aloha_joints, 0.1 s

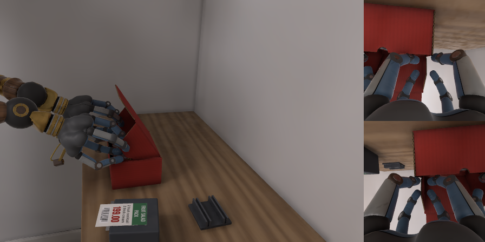R joints 0 -19 -10 100 -34 -22 -8, 624 -168 131, 89 -3 -46, 37 65 66, 34, tips 0 -28 178, 25 0 178, 0 25 178, -27 0 178. L joints -29 -9 -8 92 -57 -41 26, 627 7 130, 89 1 -46, -35 66 -66, 52, tips 0 38 178, 30 -1 177, 0 -34 179, -36 0 178. Torso joints 639. Base. Camera 545 -928 532, 31 88 -37, 95 -31 6
[-0.513, -0.156, -0.136, 1.610, -0.996, -0.723, 0.448, 0.26, 0.000, 0.038, 0.178, 0.030, -0.001, 0.177, 0.000, -0.034, 0.179, -0.036, 0.000, 0.178, 0.002, -0.325, -0.182, 1.748, -0.587, -0.391, -0.132, 0.17, 0.000, -0.028, 0.178, 0.025, 0.000, 0.178, 0.000, 0.025, 0.178, -0.027, 0.000, 0.178, 0.639, 0.000, 0.000, 0.000]

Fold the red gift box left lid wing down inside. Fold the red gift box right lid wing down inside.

[-0.513, -0.155, -0.137, 1.607, -0.998, -0.722, 0.450, 0.36, 0.000, 0.045, 0.179, 0.051, 0.001, 0.179, 0.000, -0.045, 0.179, -0.045, 0.000, 0.179, 0.001, -0.324, -0.182, 1.748, -0.586, -0.391, -0.132, 0.17, 0.000, -0.026, 0.178, 0.025, 0.000, 0.178, 0.000, 0.025, 0.178, -0.026, 0.001, 0.179, 0.639, 0.000, 0.000, 0.000]
